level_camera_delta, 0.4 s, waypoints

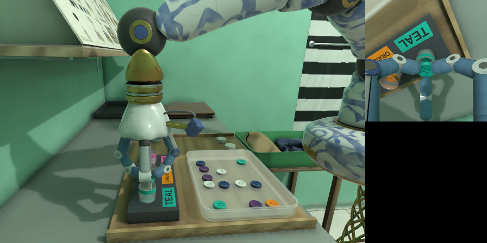R -60 222 365, 0 100 0, -81 0 -58, 19, tips 0 -17 132, 16 8 132, -15 9 132. Base. Camera 1092, 1 28 96, 100 -2 0

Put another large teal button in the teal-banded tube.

R500511501500500500485t500502499i498499498m503498498 B500500500
